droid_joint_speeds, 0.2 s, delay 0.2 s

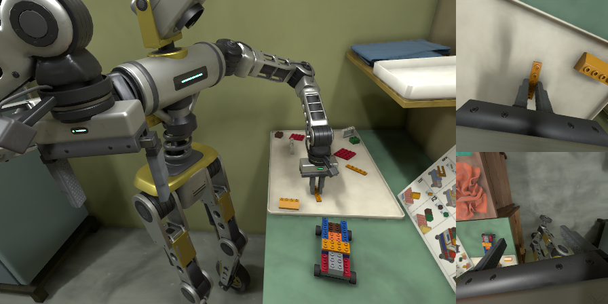R joints 118 83 -84 124 -67 115 -79, 289 -340 400, 0 0 -100, -81 -59 0, 110. L joints 55 55 -91 105 -119 68 0, 364 247 18, 0 0 -100, -83 -56 0, 14. Torso joints 479. Base. Camera 587 -455 609, -56 66 -51, 80 60 -10

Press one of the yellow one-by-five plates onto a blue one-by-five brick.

[0.00, 0.00, 0.00, -0.01, -0.01, 0.00, -0.01, 0.00, 0.24, -0.18, 0.11, 0.04, 0.19, 0.32, -0.06, 1.00, 0.000, 0.000, 0.000, 0.00]
